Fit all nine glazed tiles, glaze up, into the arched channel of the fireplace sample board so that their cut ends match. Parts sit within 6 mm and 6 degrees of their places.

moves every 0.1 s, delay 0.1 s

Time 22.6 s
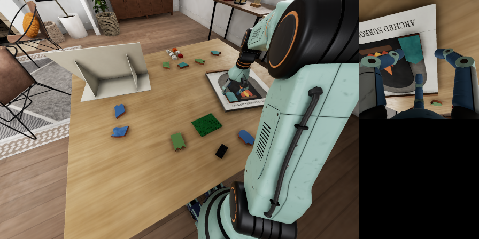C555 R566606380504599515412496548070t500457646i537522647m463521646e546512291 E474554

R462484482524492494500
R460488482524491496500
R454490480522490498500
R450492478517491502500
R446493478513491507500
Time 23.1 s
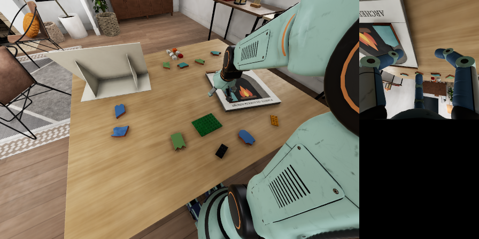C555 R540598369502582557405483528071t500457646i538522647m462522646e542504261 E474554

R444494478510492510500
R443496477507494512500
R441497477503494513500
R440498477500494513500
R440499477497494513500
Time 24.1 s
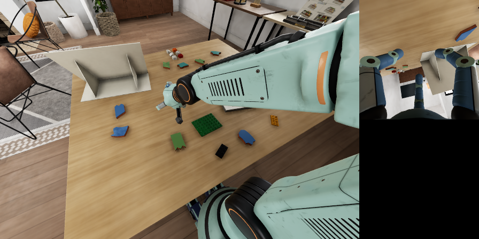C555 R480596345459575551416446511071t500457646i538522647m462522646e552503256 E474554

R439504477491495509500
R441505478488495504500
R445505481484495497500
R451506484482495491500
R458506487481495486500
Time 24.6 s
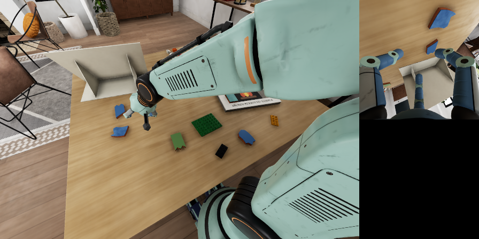C555 R450599334455585529415449517071t500457646i538522647m462522646e541505270 E474554

R462507488483495482500
R465508490486493479500
R466512490489492478500
R465517489492493478500
R470522490495495482500
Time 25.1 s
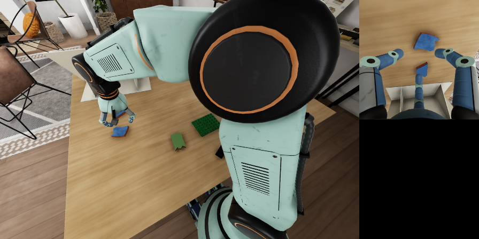C555 R432605326490599503401490514071t500457646i538522647m462522646e512519285 E474554

R480526493497498489500
R492520497
R498510499
R500502499500500500500
R500500500
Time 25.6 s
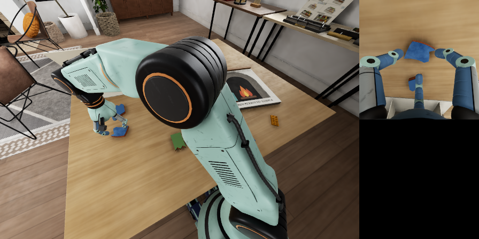C555 R427613324500600500401500512071t500457646i538522647m462522646e502526288 E474554

hold
R500505499
R501514496
R501520495
R500522497
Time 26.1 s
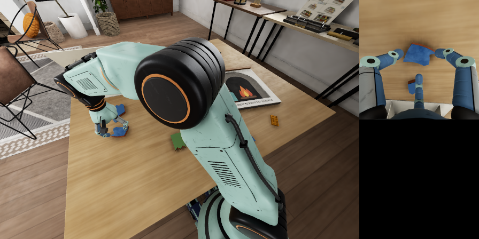C555 R427618323500600500401500512071t500457646i538522647m462522646e501527288 E474554

R500519500
R500513501
R500507500
hold
hold
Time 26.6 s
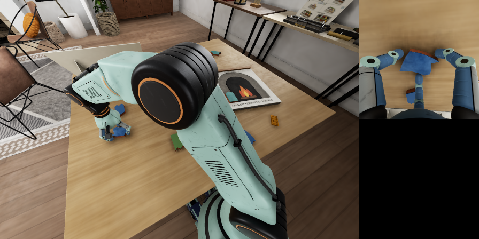C555 R427624323500600500401500512071t500457646i538522647m462522646e500528289 E474554

Rt500504501i496497500m504498500
hold
Rt500505500i496498500m504498500
Rt500505500i495498500m504498500
Rt500505500i495498500m504498500
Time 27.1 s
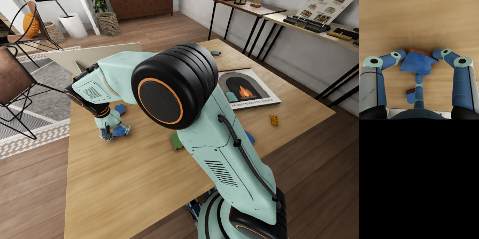C555 R427624323500600500401500512061t500462647i533519647m466519647e500528289 E474554

Rt500505500i495497500m504498500
Rt500501500i499499500m501499500
Rt500506498i493496498m507496498
Rt500511496i486492495m514492495
Rt500514496i482490494m518490494
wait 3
R502486501
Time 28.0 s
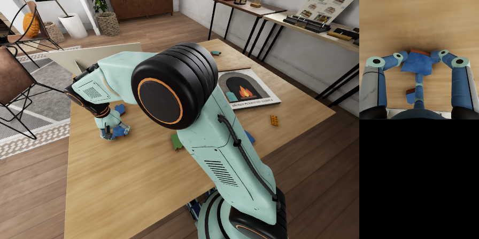C555 R427624323500600500401500512054t500466646i530517646m469518646e500528289 E474554

R505473503500501502500
R515464508503505508500
R524462513506508514500
R529467516508510519500
R530477517510511522500
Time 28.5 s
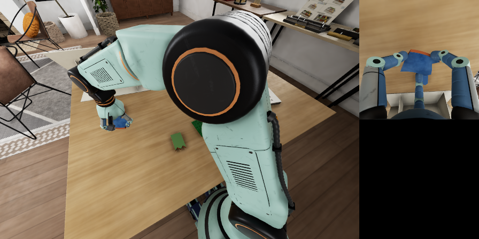C555 R435607328481598509405480522054t500466646i530517646m469518646e518515283 E474554

R530485516510512522500
R531488516510513522500
R533490519511515521500
R537491521510516518500
R543491526507517512500
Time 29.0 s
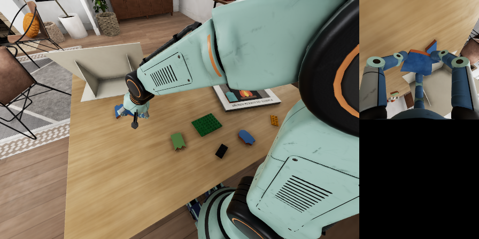C555 R452600339451580535429440536054t500466646i530517646m469518646e541505270 E474554

R548491531503519506500
R551493534501519503500i483492494
R552494535501519501500
R552495534501518501500
R553496535501519500500
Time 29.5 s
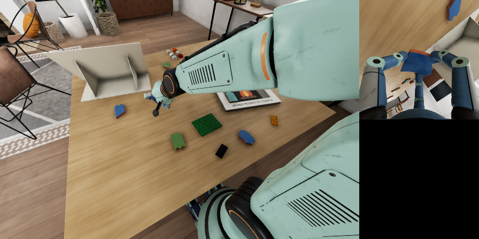C555 R480596357460574554450433555054t500466646i530517646m469518646e546503263 E474554

R553497535500519500500
R554498536500519500500
R554499536501518500500
R554500536501518500500
R554501536500518500500
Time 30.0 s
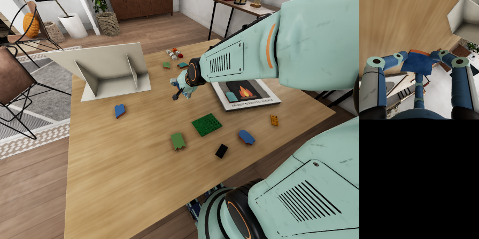C555 R511596378482574565474432569054t500466646i530517646m469518646e543504265 E474554

R554502537500518501500
R555503536500517501500
R555504536500516500500
R553505535497516500500
R550506534492515500500
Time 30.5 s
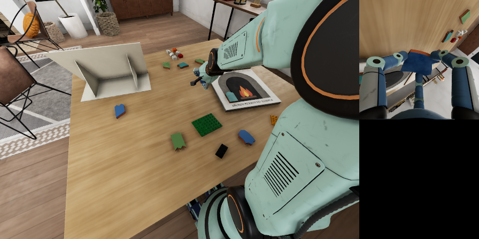C555 R537597395499575566496434575054t500466646i530517646m469518646e541507278 E474554

R542506530486513499500
R535506526480512499500
R529505522478511500500
R526506520478510502500
R525508518479510505500
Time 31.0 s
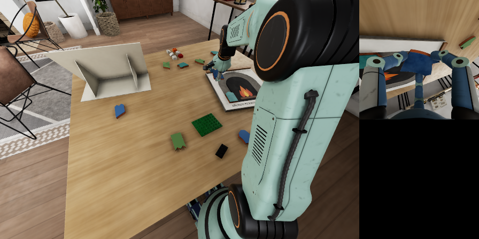C555 R556601408509593535514464592054t500466646i530517646m469518646e545519303 E474554

R524511518479511507500
R523515517481510507500
R522519516484508507500
R516522511489505505500
R510523507494502502500
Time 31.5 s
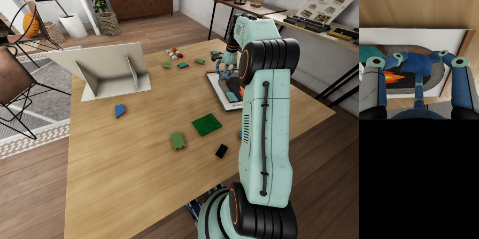C555 R568612415500600501531499595054t500466646i530518646m469518646e555544328 E474554

R504514503498501501500
hold
hold
hold
hold
hold
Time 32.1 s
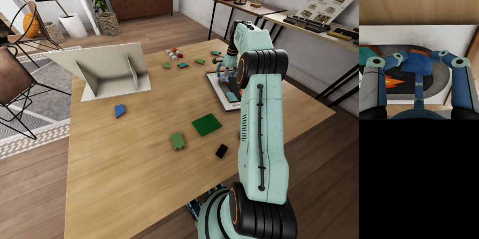C555 R569614416499600500532500595054t500466646i530518646m469518646e556547330 E474554

R499501501
R499503502
R500508501
R500511500
R500511500i483493494m518492494
R500509500
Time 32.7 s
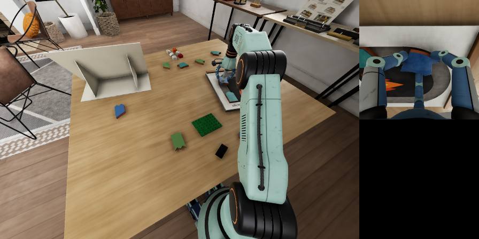C555 R568618417499600500532500595054t500466646i530518646m469518646e556549331 E474554

R500505500
R500502500
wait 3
Rt500506499i491496498m509496498
Rt500499500i499500500m501500500
Rt500498500i502501500m498501500
Rt500496500i503502500m497502500
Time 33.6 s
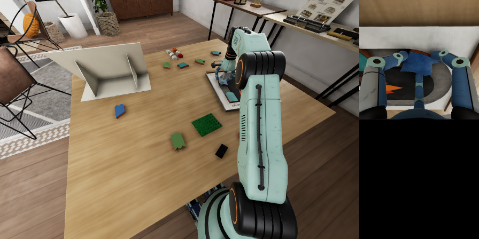C555 R568620417499600500532500595056t500465647i531518647m468519646e556549331 E474554

Rt500494500i505503500m496503500
Rm496502500
Ri503501500m499500500
hold
R499494499500499500500
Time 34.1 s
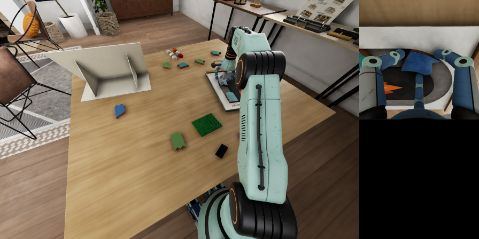C555 R568620417499600500532500595067t500459647i536521647m464521646e556549331 E474554

R498483498
R496473493503500499500t500495500i504502500m496502500
R492468486508500498500
R487470480512499496500
R485477478516498495500
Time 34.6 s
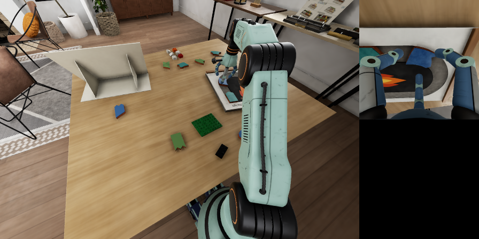C555 R565607412503599511531489594075t500454646i539523647m461523646e552533319 E474554

R484484476519497494500
R485488475520495493500
R483490474521494494500
R483493473521493495500
R481494469520493496500
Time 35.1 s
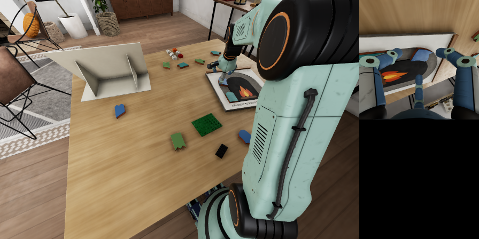C555 R557600399510587548519451585076t500454646i540523647m460523646e543511289 E474554

R478494464519493498500
R474495459515492500500
R470495454508492501500
R467496451502493502500
R465498450499492503500
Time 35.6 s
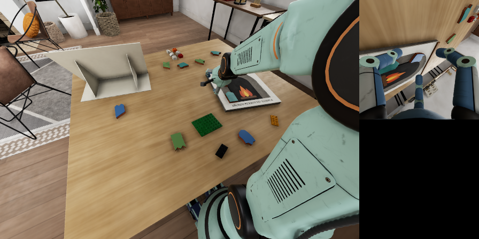C555 R542596376502574568508432573076t500454646i540523647m460523646e542504260 E474554

R464499453498491503500
R461500455498490503500
R457502457496488503500
R456503459492487503500
R458504461487487501500
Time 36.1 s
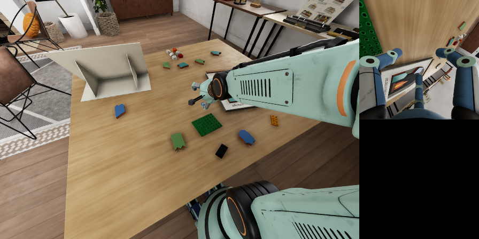C555 R521596352485577562496437577076t500454646i540523647m460523646e550503241 E474554

R462504461483488499500
R468505462479488496500
R474505465477489492500
R479506467476489489500
R482508465477487487500
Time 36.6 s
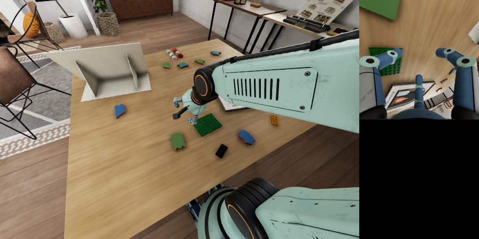C555 R506599333484593532477464590076t500454646i540523647m460523646e555503246 E474554

R483513463479485487500
R485520462483485488500
R489525469488488492500
R493525481493493496500
R497520491
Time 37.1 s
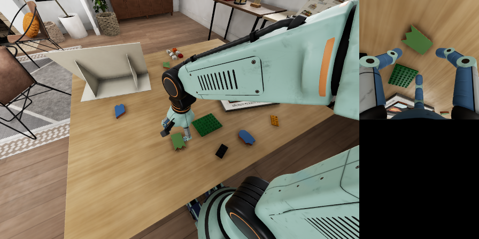C555 R500609314499600502451498587076t500454646i540523647m460523646e552503258 E474554

R499510497498499500500
R500502499499499500500
hold
hold
hold
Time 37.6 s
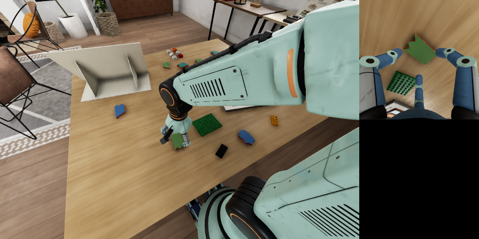C555 R499613312500600500449500586076t500454646i540523647m460523646e550503260 E474554

R499510499500499500500
R498520498500498500500
R499523499500498500500
R500521500
R500515500
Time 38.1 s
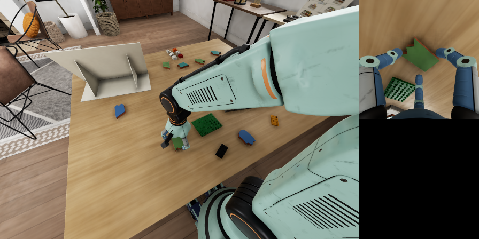C555 R499622312500600500448500585076t500454646i540523647m460523646e546504264 E474554

R500509500
R500505500
hold
hold
Rt500505500i496498500m504498500
hold
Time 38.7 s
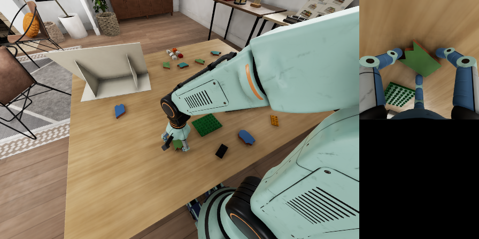C555 R499624312500600500448500585074t500455647i539522647m461523646e545504266 E474554

Rt500505500i496498500m504498500
Rt500505500i496497500m504498500
Rt500505500i496497500m504498500
Rt500505500i495497500m504498500
Rt500505500i495498500m504497500
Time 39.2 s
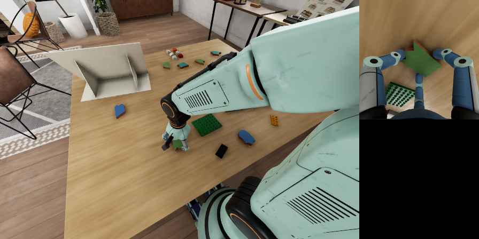C555 R499624312500600500448500585061t500462647i534519647m466520647e545504266 E474554

Rt500501500i499500500m504497500
Rt500503499i495497499m504498499
Rt500508497i489493496m510495497
Rt500513496i482489494m516492495
Rt500513496i482489493m516492494
Rm516493495
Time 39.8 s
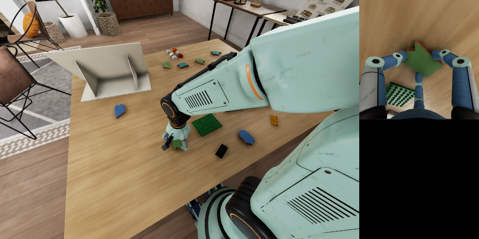C555 R499624312500600500448500585054t500466646i531518646m469517646e545504266 E474554

hold
hold
R501487501500501500500
R502474505501504500500
R507464513503511502500
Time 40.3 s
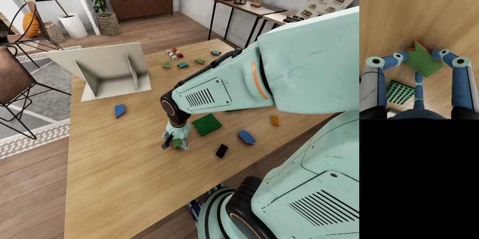C555 R499619313500600501450499586054t500466646i531518646m470517646e548503263 E474554

R512462522505518504500
R517467528509523507500m515495496
R519477531512525509500
R521483533511527509500
R524487534508528507500
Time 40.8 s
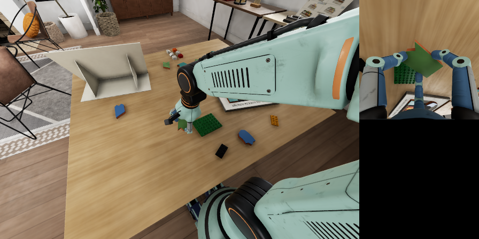C555 R508603329490598518492481598054t500466646i532518646m470517646e553503250 E474554

R527489535504529504500
R531490535501530502500t500511497i482489494m516495495
R534492533500531502500
R536494531501531502500
R538495528501531501500
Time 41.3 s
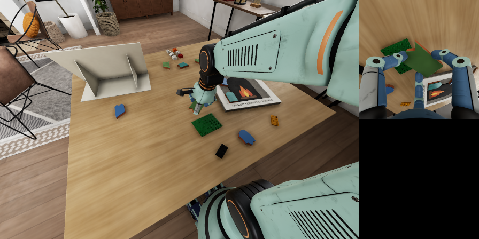C555 R525598347497597525546479586054t500466646i532518647m470517646e546503253 E474554

R539495525501530501500
R541496521501530502500
R543497516501530502500
R545498513502531502500
R545498510503531502500
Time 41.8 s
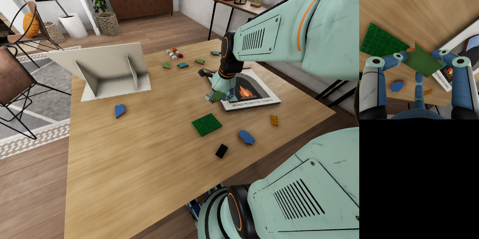C555 R548596358507597525586482547054t500466646i532518647m470517646e542504261 E474554

R545499506505530502500m516496495
R546499504507529501500
R546500506509528501500
R546501510511528501500
R544503515515525500500
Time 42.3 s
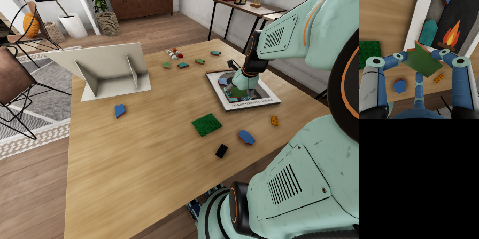C555 R573596362518593532598484492054t500467646i532518647m471518646e540504264 E474554

R543504519518523499500
R541504521521520499500
R539505523522518500500
R540506525516519503500
R541507527508519506500
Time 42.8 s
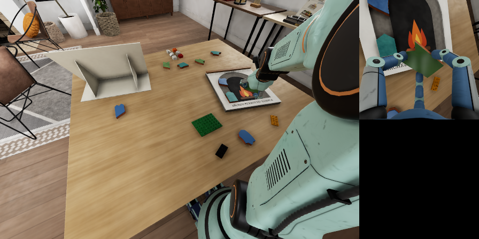C555 R598598376533580551586498448054t500467646i532518647m471518646e543506273 E474554

R538507526497518508500
R534507523489518511500
R529507520486517513500
R526508518485517514500
R525509517487518516500
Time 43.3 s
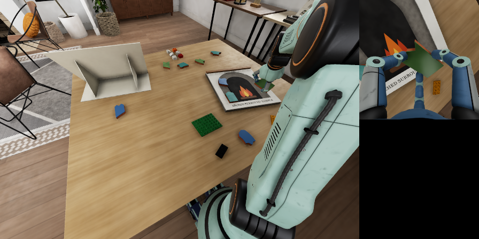C555 R615602387525595521564501423054t500467646i532518647m471518646e557516298 E474554

R524512516488518518500
R523517515490516517500i481490493m514495496
R521521514491514515500
R515525510493510511500
R508524506496506506500
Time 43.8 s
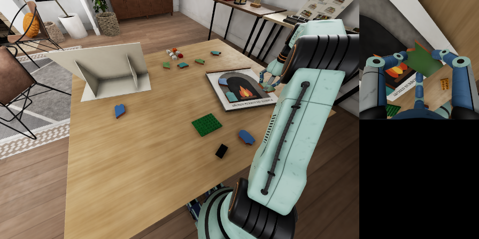C555 R624612392502600501542500409054t500467646i532518647m471518646e578538318 E474554

R503515503
hold
hold
hold
hold
hold
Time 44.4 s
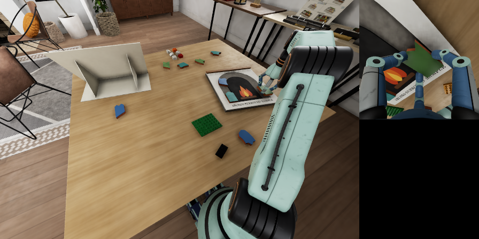C555 R625616393500600500540500409054t500467646i532518647m471518646e580541320 E474554

R499501499498502500500
R499503498497503500500
R499504499t501510497i481490493
R500504500499500500500
R500506500
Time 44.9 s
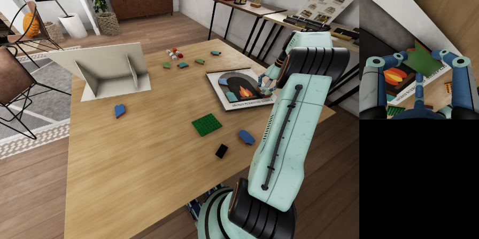C555 R625618393500600497538497408054t500467646i532518647m471518646e580542321 E474554

R500508500
R500505500
hold
hold
R500501499
hold
